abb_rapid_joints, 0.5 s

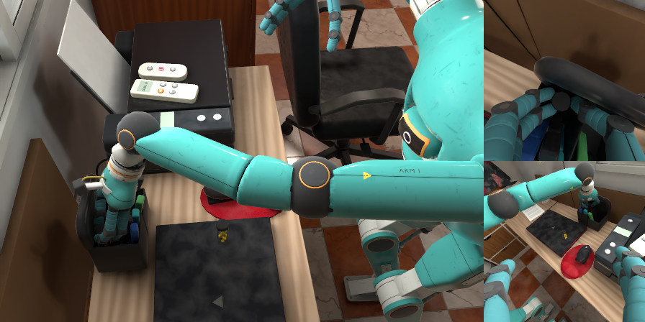R joints -8 108 71 139 114 -49 119, 374 -141 355, 47 62 -62, 69 -70 -17, 126, tips 0 -75 146, 12 74 147, -12 74 147. L joints 110 20 -63 31 -126 75 -31, 772 91 107, 44 18 -88, 38 -93 0, 17, tips 0 15 146, 12 -20 147, -12 -17 146. Torso joints 388. Camera 550 596 883, -6 -64 -77, -100 9 0
T_ROB_R: MoveAbsJ [-8.4,107.8,71.5,139.2,114.5,-49.3,119.5], vmax, fine, tool0;
T_ROB_R: g_MoveTo 126.1;
T_ROB_R: Set_thumb [0.0,-74.9,145.6];
T_ROB_R: Set_index [11.5,73.6,146.7];
T_ROB_R: Set_middle [-11.5,73.6,146.7];
T_ROB_L: MoveAbsJ [110.2,19.9,-63.1,30.6,-126.5,75.1,-31.5], vmax, fine, tool0;
T_ROB_L: g_MoveTo 17.0;
T_ROB_L: Set_thumb [0.0,15.3,146.0];
T_ROB_L: Set_index [11.5,-20.3,147.0];
T_ROB_L: Set_middle [-11.5,-17.3,146.4];
Set_torso [387.5];

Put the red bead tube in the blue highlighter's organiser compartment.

T_ROB_L: MoveAbsJ [110.2,19.6,-63.2,30.2,-126.5,74.8,-31.6], vmax, fine, tool0;
T_ROB_L: g_MoveTo 3.1;
T_ROB_L: Set_thumb [0.0,14.3,146.0];
T_ROB_L: Set_index [11.5,-19.3,147.0];
T_ROB_L: Set_middle [-11.5,-16.3,146.4];
